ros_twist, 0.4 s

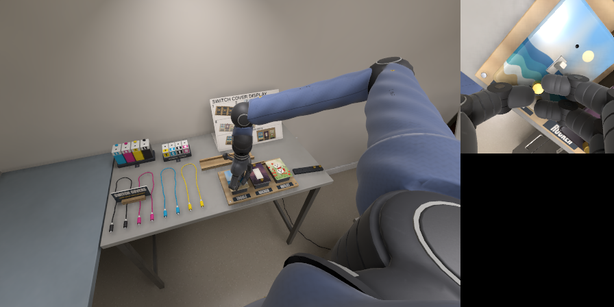R 577 -382 921, 1 1 -100, 43 -90 0, 2, tips 0 -14 158, 15 13 161, -15 7 158. Base. Head -32 43. Camera 126 -52 1638, 62 -38 -69, -53 -85 0

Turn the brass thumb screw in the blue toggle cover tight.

twist: {linear: {x: -0.001, y: 0.013, z: 0.001}, angular: {x: 0.01, y: 0.01, z: -1.69}}
gripper: {position: 0.000}
thumb: {thumb_x: 0.000, thumb_y: 0.000, thumb_z: 0.000}
index: {index_x: 0.000, index_y: -0.005, index_z: -0.003}
middle: {middle_x: 0.000, middle_y: -0.003, middle_z: -0.002}
cmd_vel: {linear: {x: 0.000, y: 0.000}, angular: {z: 0.000}}
head: {pan: 0.00, tilt: 0.00}
